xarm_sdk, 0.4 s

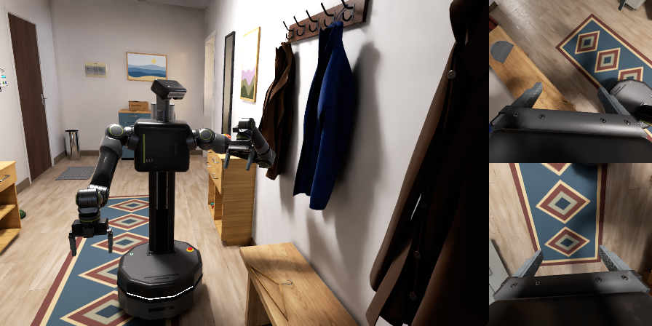R 638 -233 289, 0 0 -100, 0 100 0, 110. L 473 344 553, 42 -30 -86, -73 -67 -13, 110. Camera 1698 19 910, -93 27 -26, 27 96 6
right.set_servo_cartesian([638.1, -233.2, 288.6, -179.7, 0.0, -180.0])
right.set_gripper_position(850)
left.set_servo_cartesian([472.9, 344.0, 553.3, -171.6, -30.2, -52.0])
left.set_gripper_position(850)

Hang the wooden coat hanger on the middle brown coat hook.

right.set_servo_cartesian([638.8, -233.4, 274.2, -179.8, 0.1, -180.0])
left.set_servo_cartesian([472.3, 343.9, 538.8, -171.5, -30.1, -52.1])
